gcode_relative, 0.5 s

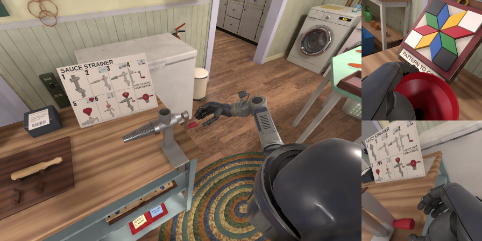R 494 -377 81, 3 88 -47, 100 -4 0, 44, tips 15 17 124, 21 76 125, 4 76 125, -12 77 122, -28 79 109. L 704 487 98, 64 -36 -68, -49 -87 0, 96, tips 16 27 115, 22 -117 119, 4 -116 121, -12 -116 116, -28 -111 97. Base. Camera 94 -34 596, 61 -36 -71, -51 -86 0

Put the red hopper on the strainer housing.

T1 G91 G1 X0.0 Y0.0 Z0.0 A0.0 B0.0 C0.0 S44.5
T2 G91 G1 X0.5 Y-0.6 Z-0.4
T2 M100 (thumb) 0.2 -9.6 3.6
T2 M100 (index) 0.1 2.3 -0.7
T2 M100 (middle) 0.1 -2.3 -3.0
T2 M100 (ring) 0.1 2.7 1.7
T2 M100 (little) 0.0 0.4 0.3
